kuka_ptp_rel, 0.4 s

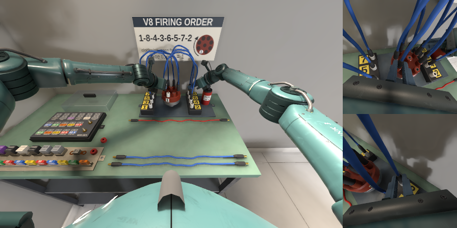R joints 84 17 -91 31 128 -46 -54, 745 -121 103, 49 60 -64, 77 -64 -1, 14. L joints 103 25 -113 85 60 -35 58, 657 44 150, 70 -34 -62, -43 -90 1, 14. Torso joints 377. Base. Head 0 43. Camera 110 0 460, 73 0 -68, 0 -100 0

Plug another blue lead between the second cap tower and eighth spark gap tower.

R: PTP_REL {A1 -1.24, A2 -6.74, A3 0.45, A4 -12.76, A5 -0.53, A6 -5.24, A7 -4.11}
R: GRIP(0.0)
L: PTP_REL {A1 -1.03, A2 -1.71, A3 -1.50, A4 -2.65, A5 5.30, A6 -0.31, A7 -4.18}
L: GRIP(0.0)
